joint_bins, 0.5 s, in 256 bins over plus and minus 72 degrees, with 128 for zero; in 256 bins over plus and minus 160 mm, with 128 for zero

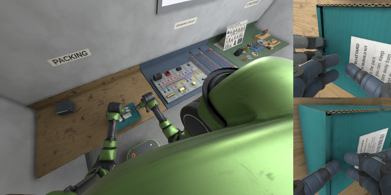R joints -2 -11 109 1 -83 -89, 438 -112 98, 17 67 -73, -18 74 64, 4, tips 0 -10 145, 12 11 146, -12 11 147. L joints -30 1 102 -9 -98 -59, 448 -43 113, 13 -57 -81, 6 82 -57, 7, tips 0 12 145, 12 -12 147, -12 -11 147. Torso joints 781. Base. Camera 90 -32 920, 44 -24 -87, -48 -88 0

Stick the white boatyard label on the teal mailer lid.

128 128 128 128 128 128 38 128 126 128 128 128 128 128 128 128 132 125 125 128 134 125 14 128 128 128 128 128 128 128 128 128 128 128 128 128
